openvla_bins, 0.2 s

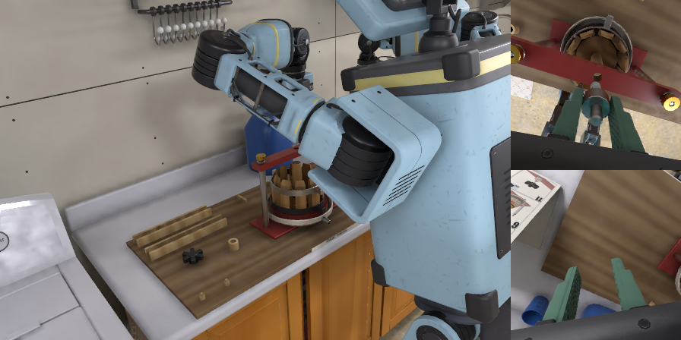R 378 -222 1413, 8 91 41, -17 42 -89, 37. L 109 -141 1155, 7 90 42, 72 -34 60, 30. Base. Camera 679, -8 -91 -42

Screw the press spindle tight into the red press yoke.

128 128 128 128 128 128 85 129 135 131 127 127 128 1 128 128 128
